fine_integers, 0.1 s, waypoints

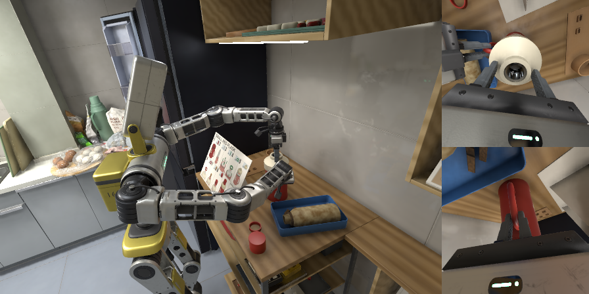R 577 88 962, 12 61 -79, -98 20 0, 14. L 595 176 1065, 0 0 -100, 24 97 0, 72. Base. Camera 302 -752 1630, 3 89 -46, 99 -9 -12
57727,8791,96206,-16278,19881,5656,1354,59525,17565,106474,-3785,-31170,2,7185,0,0,0

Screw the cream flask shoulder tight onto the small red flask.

57688,8803,96173,-16279,19878,5636,88,59543,17549,106628,-3401,-31298,36,7185,0,4,1
